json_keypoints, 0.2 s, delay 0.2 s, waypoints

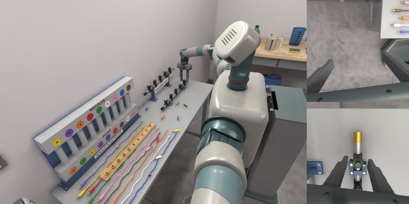R 473 -827 68, 0 0 -100, -96 28 0, 51. L 397 601 261, 0 0 -100, 0 -100 0, 128. Base. Camera 76 613 876, 38 -73 -57, -91 -40 -9
{"right": {"points": [473.3, -826.9, 188.1, 507.2, -836.5, 68.0, 439.0, -816.8, 68.2]}, "left": {"points": [396.9, 600.7, 381.4, 396.9, 526.7, 261.4, 396.7, 674.7, 261.4]}, "base": [0.0, 0.0, 0.000]}

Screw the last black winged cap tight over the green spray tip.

{"right": {"points": [473.9, -825.9, 187.8, 500.8, -803.1, 67.7, 446.0, -848.3, 67.9]}, "left": {"points": [396.8, 601.5, 381.2, 396.9, 527.4, 261.2, 396.7, 675.4, 261.1]}, "base": [-0.1, 0.1, 0.000]}
